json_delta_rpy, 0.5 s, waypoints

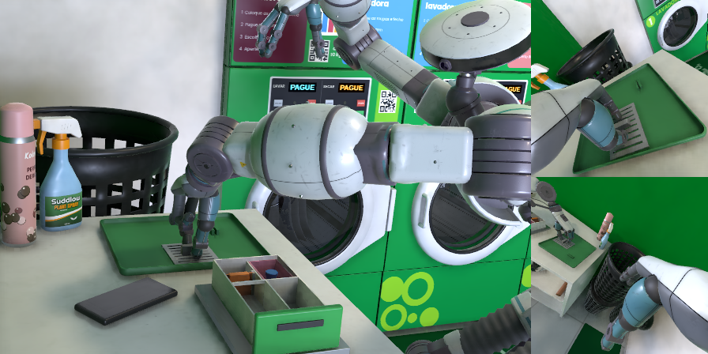R 555 -161 332, -1 0 -100, 90 43 -1, 119, tips 21 -14 152, 30 130 154, 6 130 155. L 714 362 31, 4 -5 -100, -51 86 -7, 14, tips 21 -34 153, 23 -82 155, 9 -54 92. Camera 562 1647 550, 2 -96 -28, -100 -4 7

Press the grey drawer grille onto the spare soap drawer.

{"right": {"position": {"x": -0.1, "y": -0.1, "z": 0.0}, "thumb": {"thumb_x": 0.0, "thumb_y": 0.1, "thumb_z": 0.0}, "index": {"index_x": 0.0, "index_y": -0.1, "index_z": 0.0}}, "left": {"position": {"x": 0.0, "y": -0.1, "z": 0.1}, "grip": 0.01, "thumb": {"thumb_x": 0.0, "thumb_y": -6.9, "thumb_z": 0.5}, "index": {"index_x": 1.9, "index_y": 11.6, "index_z": 0.1}, "middle": {"middle_x": 0.0, "middle_y": 0.4, "middle_z": 0.3}}}
